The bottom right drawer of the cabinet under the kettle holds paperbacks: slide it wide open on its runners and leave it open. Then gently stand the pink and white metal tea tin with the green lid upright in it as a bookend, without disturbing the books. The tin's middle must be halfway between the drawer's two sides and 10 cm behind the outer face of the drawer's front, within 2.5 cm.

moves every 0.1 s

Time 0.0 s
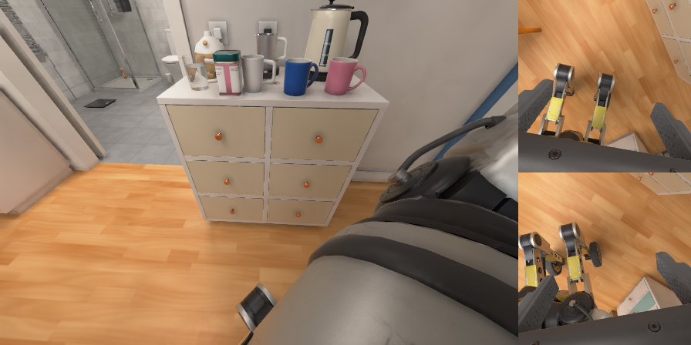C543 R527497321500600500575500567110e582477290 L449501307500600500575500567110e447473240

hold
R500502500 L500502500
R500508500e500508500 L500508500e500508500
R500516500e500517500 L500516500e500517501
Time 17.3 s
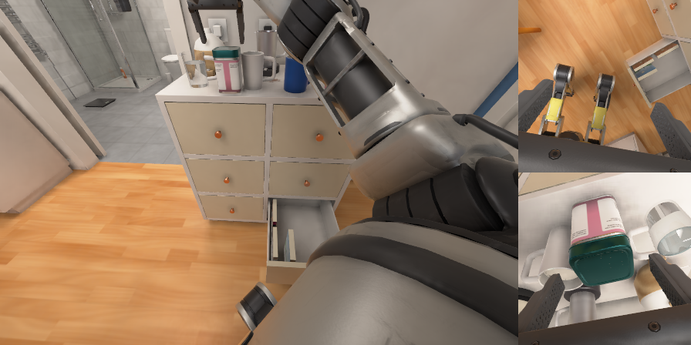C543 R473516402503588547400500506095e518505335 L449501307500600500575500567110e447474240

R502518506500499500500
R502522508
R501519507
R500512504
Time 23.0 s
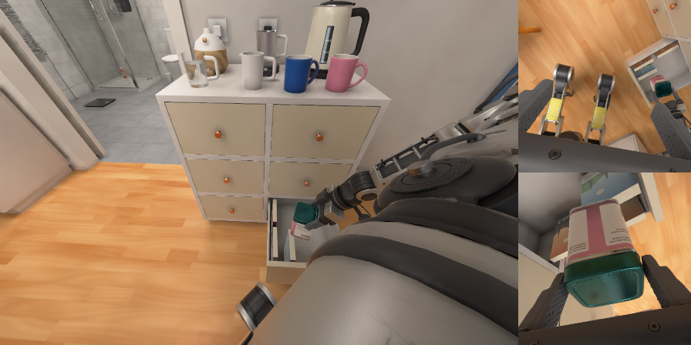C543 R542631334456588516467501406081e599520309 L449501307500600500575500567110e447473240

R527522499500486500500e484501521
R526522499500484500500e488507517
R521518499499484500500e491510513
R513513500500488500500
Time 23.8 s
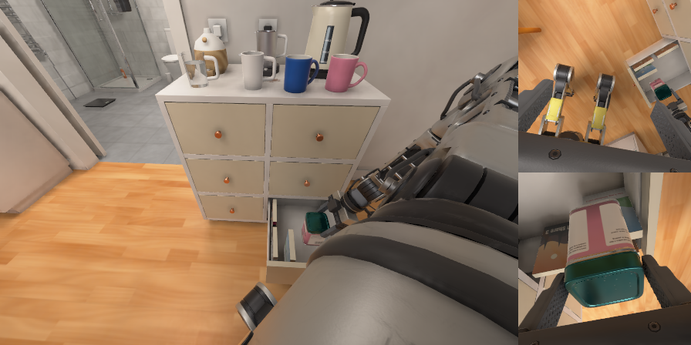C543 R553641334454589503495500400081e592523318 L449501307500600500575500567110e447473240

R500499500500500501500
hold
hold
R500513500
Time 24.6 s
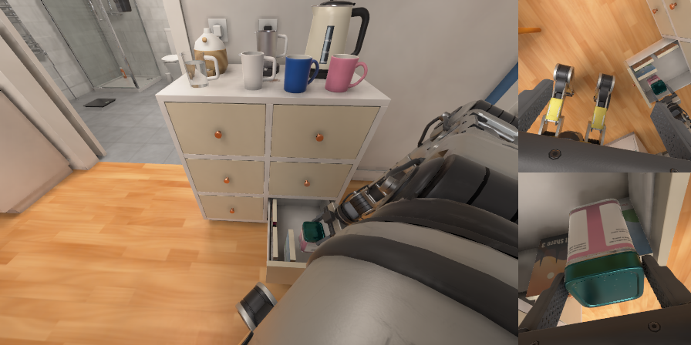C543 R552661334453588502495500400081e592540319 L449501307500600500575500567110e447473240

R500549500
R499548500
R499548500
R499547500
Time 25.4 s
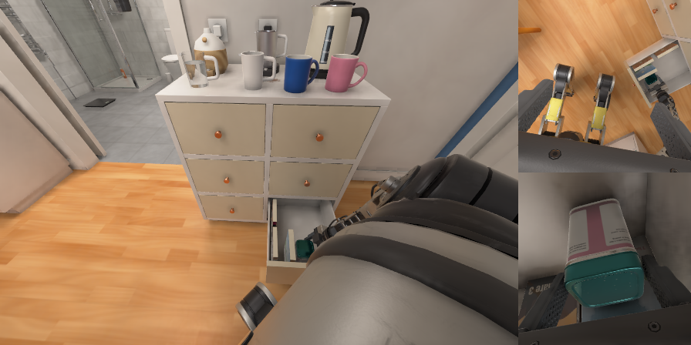C543 R551697334453588502495500400081e577578312 L449501307500600500575500567110e447473240

R501512501
R501506501
hold
R500500500
hold
R500501500500500500515
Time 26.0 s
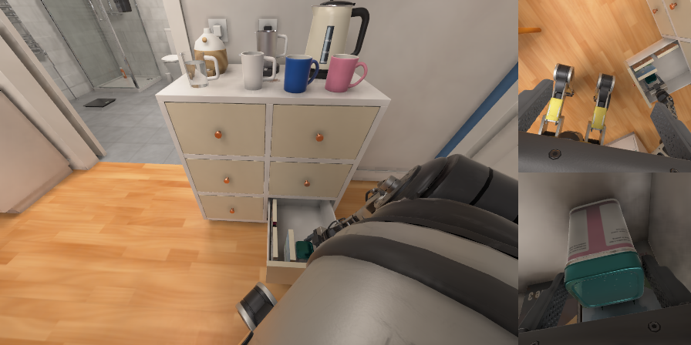C543 R551699334453588502495500400081e574582310 L449501307500600500575500567110e447473240

hold
hold
hold
R501498500
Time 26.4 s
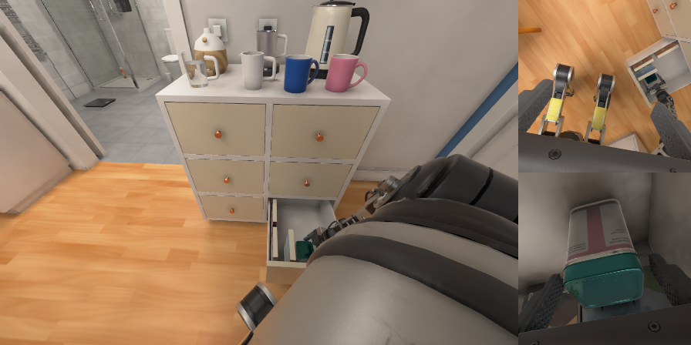C543 R551699334453588502495500400096e573583310 L449501307500600500575500567110e447473240

R502489500
R504477500
R505465500
R505457500
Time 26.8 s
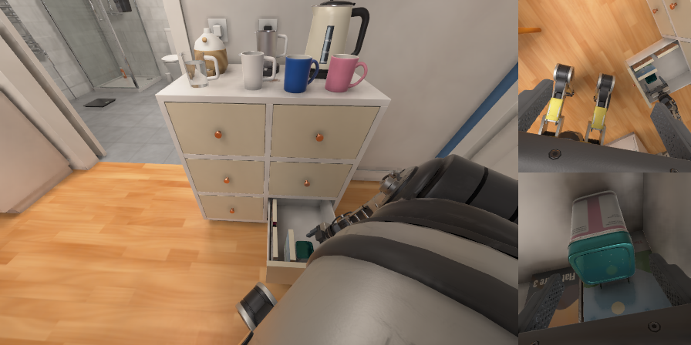C543 R553688334453588503494500400096e582572313 L449501307500600500575500567110e447473240

R504453500
R503452499
R502452499
R501455499
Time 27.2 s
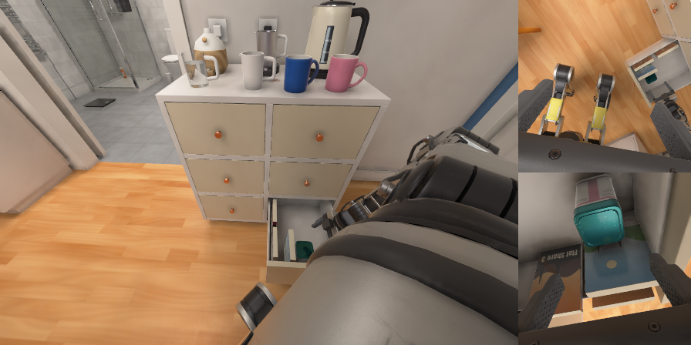C543 R555667334453588503494500400096e591551317 L449501307500600500575500567110e447474240

R501465499
R501476499
R501488499
hold
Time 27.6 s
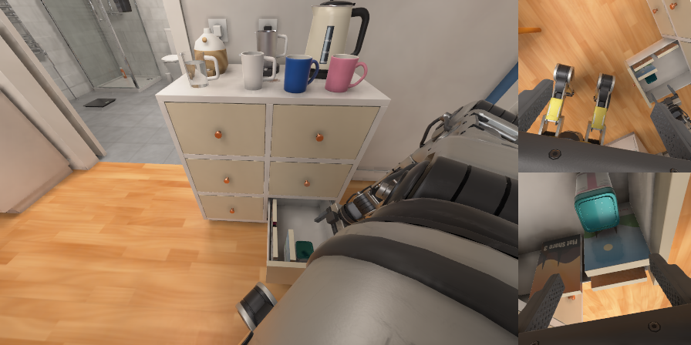C543 R555658334453588503494500400096e592539319 L449501307500600500575500567110e447474240

hold
hold
hold
hold
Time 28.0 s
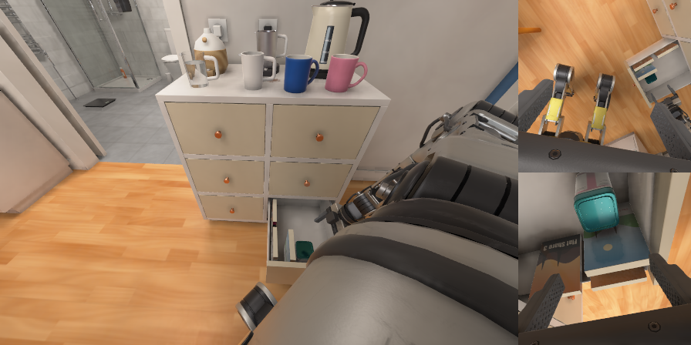C543 R555658334453588502495500400096e592540319 L449501307500600500575500567110e447473240

hold
hold
hold
hold
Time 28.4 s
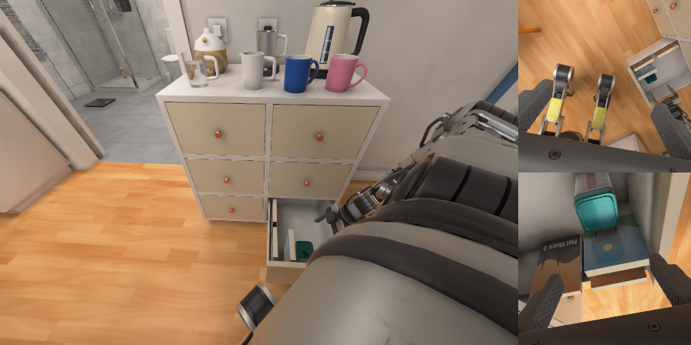C543 R555658334453588502495500400096e592540319 L449501307500600500575500567110e447473240

done
